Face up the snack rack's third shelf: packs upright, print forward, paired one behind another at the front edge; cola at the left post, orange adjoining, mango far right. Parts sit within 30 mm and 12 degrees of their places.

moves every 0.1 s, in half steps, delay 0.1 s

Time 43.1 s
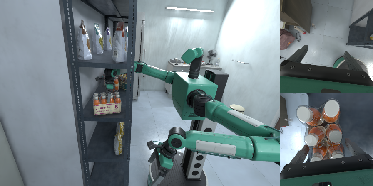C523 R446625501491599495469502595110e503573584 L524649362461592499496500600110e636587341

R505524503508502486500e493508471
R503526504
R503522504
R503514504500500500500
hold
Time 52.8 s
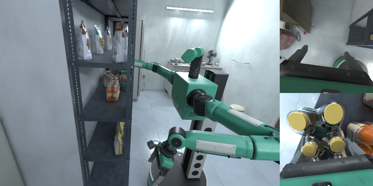C523 R465630644500600500427500431110e557588652 L524649362461592499496500600110e636587341

hold
R502498500500500500468
hold
hold
hold
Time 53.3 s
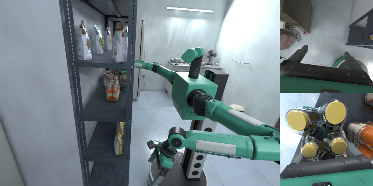C523 R465631644500600500427500431095e557588652 L524649362461592499496500600110e635587341

R502496498500500502490
R502488498500500502490
R502480498500500502490
R502472498
R502466498
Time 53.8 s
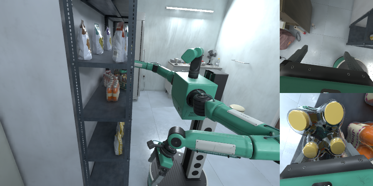C523 R465631644500600500427500431090e558588652 L524649363461592498496500600110e635587341

hold
hold
R503466495
hold
hold
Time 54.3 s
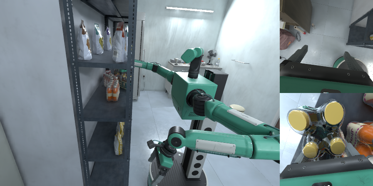C523 R465628645500600500427500431090e557588652 L524649363461592498496500600110e636587342

R520484464500506500500e509496502
R536482432500514500500e518496507
R546480410500518500500e518498507
R547478402500520500500e511498504
R542482397500520500500e500498500
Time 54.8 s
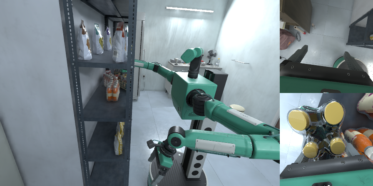C523 R471627633500600500421500439090e561587653 L524649363461592498496500600110e636587342

R535484396500518500500e493494497
R530484391498518500500e480494492
R524482390500518500500e467494486
R516482391500516500500e458486479
R512484388500514500500e451482475
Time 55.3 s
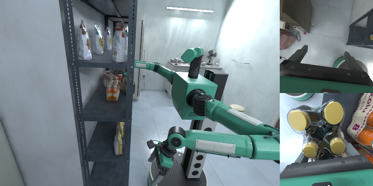C523 R479627605500600500410500456090e558587652 L524649363461592498496500600110e636587341

R508484389500512502500e443486470
R508482389500512502500e436484461
R506484391500512500500e435480457
R506484389500512500500e432482452
R504482391500512500500e431482446
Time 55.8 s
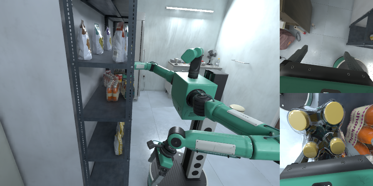C523 R481627576500600500405500468090e543583644 L524649363462592498496500600110e636587341

R504484391500510500500e432482441
R502484390498510500500e433480435
R500482392498512500500e434482429
R494482393500512502500e434480421
R486484395500510502500e438482416
